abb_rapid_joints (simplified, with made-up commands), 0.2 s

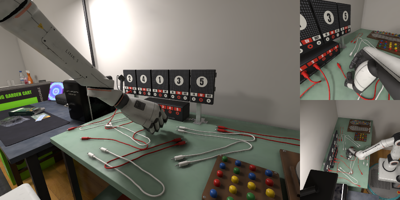R joints -10 2 133 -89 39 148, 615 -28 803, 52 17 -84, 31 -95 0, 4, tips 24 48 155, 25 85 157, 9 62 105, -14 57 94, -30 55 85. Torso joints 328. Base. Camera 125 -385 1097, 77 58 -28, 59 -81 -6
MoveAbsJ [-9.5,1.6,133.2,-88.8,38.6,148.2], v10, fine, tool0;
g_MoveTo 3.9;
Set_thumb [24.1,48.3,154.6];
Set_index [25.4,85.2,157.1];
Set_middle [8.8,61.7,105.1];
Set_ring [-13.8,56.9,93.6];
Set_little [-30.1,55.1,85.0];
Set_torso [327.9];
Set_base [0.0,0.0,0.0];

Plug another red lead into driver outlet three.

MoveAbsJ [-8.8,1.6,133.8,-92.2,36.6,151.4], v80, fine, tool0;
g_MoveTo 3.5;
Set_thumb [24.1,48.4,154.6];
Set_index [25.2,84.9,157.1];
Set_middle [8.4,61.2,105.0];
Set_ring [-13.8,56.9,93.5];
Set_little [-29.8,55.1,85.0];
Set_base [-0.2,0.2,0.0];
